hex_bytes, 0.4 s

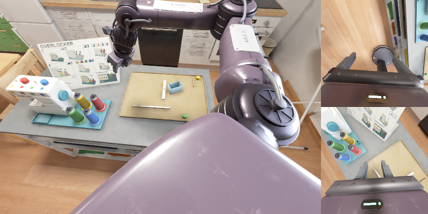R -199 419 492, -39 88 27, 57 0 82, 40. L -562 316 -42, 3 100 -3, 48 1 88, 110. Base. Head -44 57. Camera 714, 0 84 54, 100 0 0

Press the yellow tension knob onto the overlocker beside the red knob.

802803805800800800A3D8008077FF80080080000054B5B0801800800
